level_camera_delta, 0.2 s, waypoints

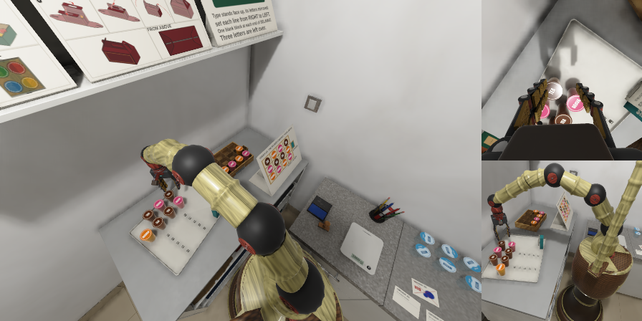R -399 810 498, 1 100 0, 100 -1 3, 65. Base. Camera 1751, 0 76 66, 100 -1 0

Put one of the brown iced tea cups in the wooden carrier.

R479511480500500501500 B500500500
